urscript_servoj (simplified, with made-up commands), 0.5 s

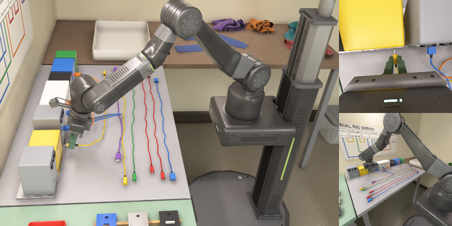R joints -25 59 60 -9 47 30, 727 211 848, 27 0 -96, 0 -100 0, 12. Torso joints 431. Base. Camera 564 1259 1689, -13 -82 -56, -99 11 6
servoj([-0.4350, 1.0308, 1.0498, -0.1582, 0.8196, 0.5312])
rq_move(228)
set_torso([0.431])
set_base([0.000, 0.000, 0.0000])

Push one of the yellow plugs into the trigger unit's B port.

servoj([-0.4241, 1.0556, 0.9918, -0.1455, 0.8510, 0.5097])
rq_move(255)
set_base([0.000, 0.000, 0.0001])
